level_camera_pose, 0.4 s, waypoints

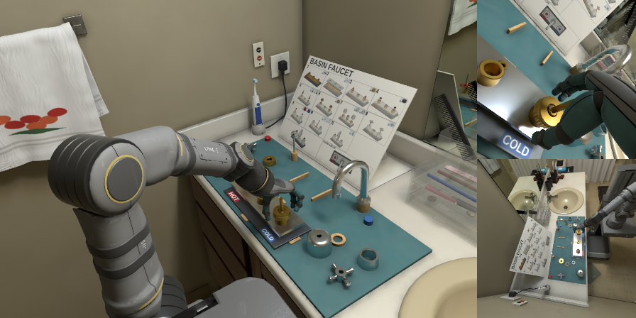R 40 558 619, 0 100 -1, 91 0 41, 60, tips 13 3 104, 20 75 105, 6 76 105. Base. Camera 630, -6 54 84, 99 11 0
R510640405500600499591500541060t500500500i500500500m500500500 B500500500

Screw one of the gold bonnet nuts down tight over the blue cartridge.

R510639405500600500591500541048t500506500i500495500m500495500
